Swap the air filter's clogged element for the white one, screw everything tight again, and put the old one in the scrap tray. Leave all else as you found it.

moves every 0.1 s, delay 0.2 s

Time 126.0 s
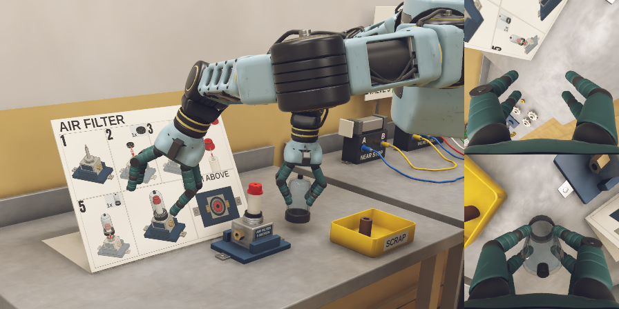C515 R547620626500600500400500501030t520478629i519524631m481523631r481478630e583545691 L475598545462592513590540481070t519544631i519457631m481458631r481543631e529530471

R480439474501478500500 L501500500
R472438465501467500500
R467438458500457500500t498527488i501457475m501459475r501540477
R464441453500451500500
R461453448500450500500
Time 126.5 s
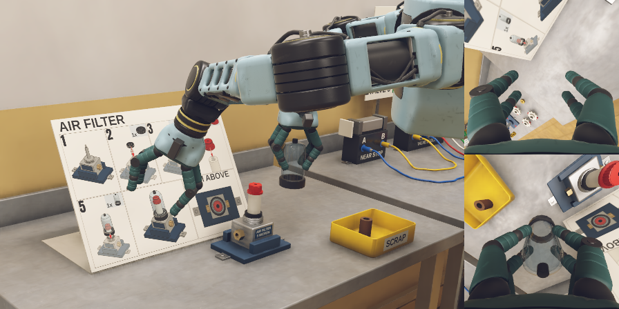C515 R539597617500600500404500472030t520478630i519524631m481523631r481478630e570539686 L475598545462592513590540481070t519544631i519457631m481458631r481543631e529530471

R459469446500453500500
R461485449500462500500
R467498457500472500500
R478510471499483501500
R488517484
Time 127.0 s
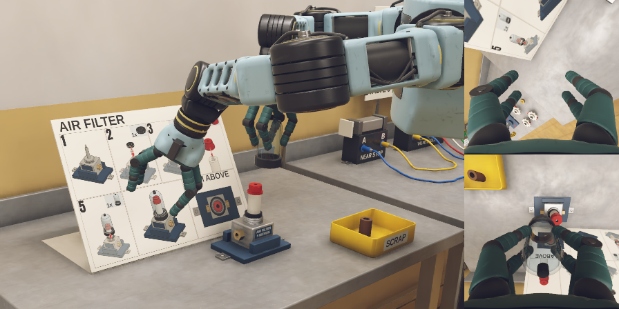C515 R524585598501600501434501425030t519478630i519524631m481523631r481478630e551534669 L475598545462592513590540481070t519544631i519457631m481458631r481543631e529530471

R496516494499497501500
R500510499
hold
hold
hold
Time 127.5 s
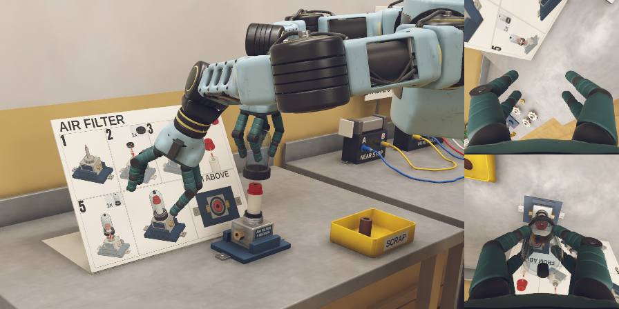C515 R521590594500600500440500420030t519478630i519524631m481523631r481478630e548536665 L475598545462592513590540481070t519544631i519457631m481458631r481543631e529530471

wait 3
R502500501i501457475m501458475r501540477
Ri501457475m501458475r501540477
R502500501i501457475m501458475r501540477
Rt499527489i501457475m501458475r501540477
Ri501457475m501458475r501540477
Ri501457475m501458475r501540477
Ri501458475m501459475r501540477
Ri501458475m501459475r501540477
R501505501500499500500i501458475m501459475r501539477
R502515501500497500500i502458475m502459475r502539477
R502525502500495500500i502458475m502459475r502539477
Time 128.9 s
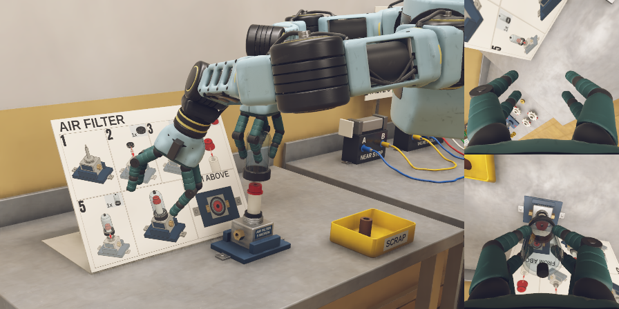C515 R521590594500600500440500420030t519478630i519524631m481523631r481478630e548537665 L475598545462592513590540481070t519544631i519457631m481458631r481543631e529530471

R501532502500493500500i502458475m502459475r502539477
R501535501500492500500i502458475m502459475r502539477
R501536501500493500500i502458475m502459475r502539477
R502532500500494501500i502458475m502459475r502539477
R501524501i502458475m502459475r502539477
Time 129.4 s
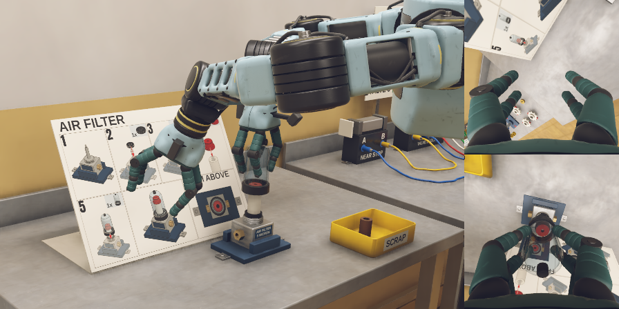C515 R521600594500600500446500416030t519478630i519524631m481523631r481478630e549541665 L475598545462592513590540481070t519544631i519457631m481458631r481543631e529530471

R502517500t499526489i502458475m502459475r502539477
R501512501i502458475m502459475r502539477
R501510500i502458475m502459475r502539477
R501509501t499527489i502458475m502459475r502540477
R501509501i502458475m502459475r502540477
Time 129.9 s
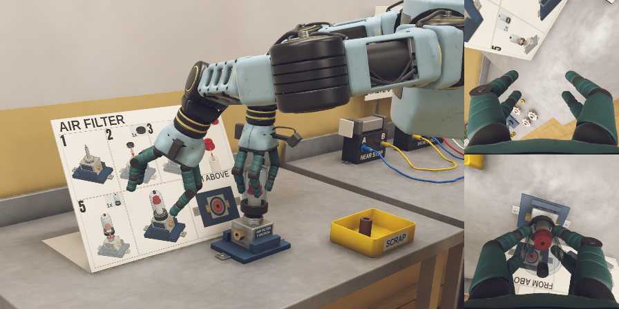C515 R521609594500600500450500414030t519477630i519524631m481523631r481478630e550544664 L475598545462592513590540481070t519544631i519457631m481458631r481543631e529530471

R501509501i502458475m502459475r502540477
R501507500i502458475m502459474r502540476
R502505501i502458476m502459475r502540477
Ri502458476m502459475r502539477
Ri502458475m502459475r502539476
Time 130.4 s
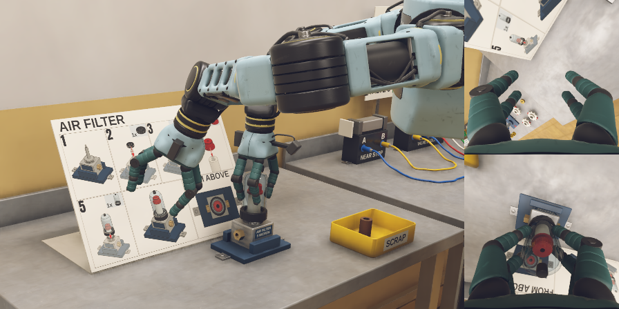C515 R521612594499600500450500414030t519477630i519524631m481522630r481478630e550546664 L475598545462592513590540481070t519544631i519457631m481458631r481543631e529530471

Ri502458476m502459476r502539477
Ri502458476m502459476r502539477
Ri502458476m502459476r502539477
R501501502500505499500i502458476m502459476r502539477
R501502502500514499500i502458476m502459476r502539477
R502502502500531499500t499526489i502458476m502459476r502539477
R502502502500551500500i502458476m502459476r502539477
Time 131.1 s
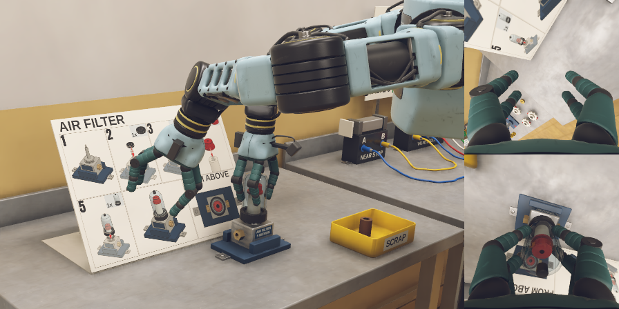C515 R521613594500600500446500416030t519477630i519524631m481522630r481478630e550546664 L475598545462592513590540481070t519544631i519457631m481458631r481543631e529530471

R502502502500567500500i502458476m502459476r502539477
R502502502500577500500i502458475m502459475r502540477
R502502501500581500500i502458475m502459475r502540477
R502502501500582500500i502458475m502459475r502540476
R502502501500583500500t498527489i503458475m502459475r503540476
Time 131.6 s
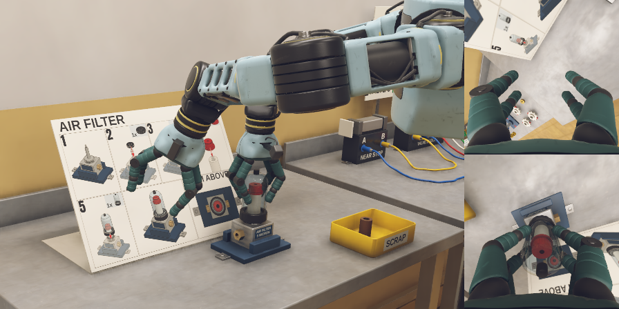C515 R521613594500600500402500480030t519477630i519523631m481522630r481478630e551550663 L475598545462592513590540481070t519544631i519457631m481458631r481543631e529530471

R501502501500583500500i503458475m503459475r503540476
R501502501500583500500i503458475m503459475r503540476
R501502501500583500500i503458475m503459475r503540476
R501502501500583500500i503458475m503459475r503540476e510520496
R501502501500583501500i503458475m503459475r503540476
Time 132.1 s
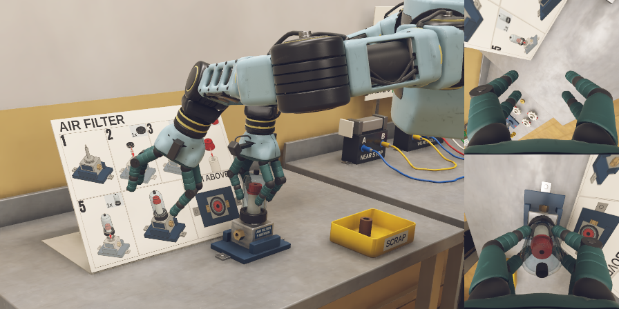C515 R521613593500600500429500570030t519477630i519523630m481522630r481478630e553554663 L476598545462592513590540481070t519544631i519457631m481458631r481543631e529530471

R501502501500583501500i503458475m503459475r503540476
R501502501500583501500i503458475m503459475r503540476
R500502501500583500500i503458475m503459475r503540476
R500502502500583500500i503458475m503459475r503540476
R500502502500583500500i503458475m503459475r503540476
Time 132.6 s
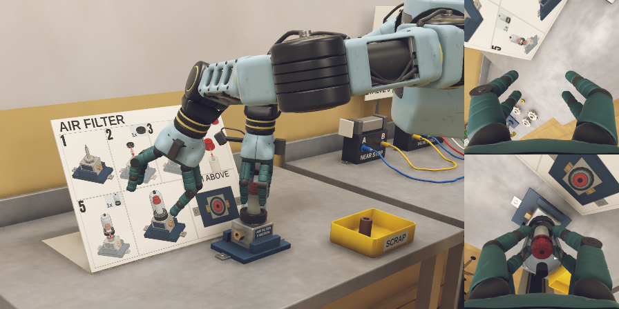C515 R521613593500600500539500592030t519477630i519523630m481522630r481478630e557562661 L475598545462592513590540481070t519544631i519457631m481458631r481543631e529530471

R500502502500583500500i503458476m503459475r503540477
R500502502500583500500i503458476m503459475r503540477e509515493
R500502502500583500500t499527489i503458476m503459475r503540477e506511495
R501502502500583500500i503458476m503459475r503540477e504506497
R501502502500583500500i503458476m503459475r503539477e502503499
